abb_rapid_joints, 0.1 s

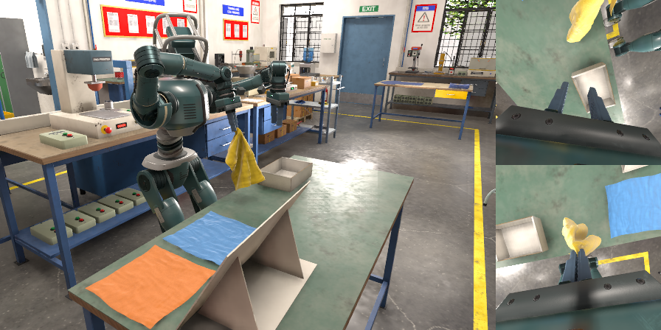R joints 135 32 -111 121 -71 74 -99, 387 -95 310, 28 0 -96, 0 -100 0, 2. L joints 109 15 -90 74 107 -100 -64, 500 45 325, 0 0 -100, -82 57 0, 37. Torso joints 401. Base. Camera 1121 -1183 621, -49 80 -33, 85 53 1
T_ROB_R: MoveAbsJ [135.2,32.4,-111.2,120.7,-71.0,74.1,-98.8], vmax, fine, tool0;
T_ROB_R: g_MoveTo 1.8;
T_ROB_L: MoveAbsJ [109.1,15.3,-89.9,74.2,106.6,-99.8,-64.3], vmax, fine, tool0;
T_ROB_L: g_MoveTo 37.5;
Set_torso [401.4];
Set_base [0.0,0.0,0.0];

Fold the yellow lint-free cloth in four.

T_ROB_R: MoveAbsJ [135.1,31.1,-110.5,124.2,-71.3,73.0,-94.5], vmax, fine, tool0;
T_ROB_R: g_MoveTo 2.9;
T_ROB_L: MoveAbsJ [108.5,20.1,-90.4,80.6,106.6,-98.9,-55.5], vmax, fine, tool0;
Set_base [0.0,-0.1,0.0];
